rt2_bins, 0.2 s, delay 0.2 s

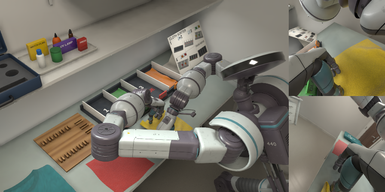R 429 190 32, -1 15 -99, -3 99 15, 40, tips 17 8 153, 30 68 155, 6 69 155. L 593 52 21, 0 -1 -100, -3 100 -1, 40, tips 17 -8 153, 30 -68 154, 6 -69 154. Base. Camera -143 965 1131, 53 -57 -63, -72 -69 2

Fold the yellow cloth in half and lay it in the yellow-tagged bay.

0 128 128 128 128 128 128 169 128 128 128 128 128 128 128 128 128 128 128 128 128 128 128 170 128 128 128 128 128 128 128 128 128 128 128 128
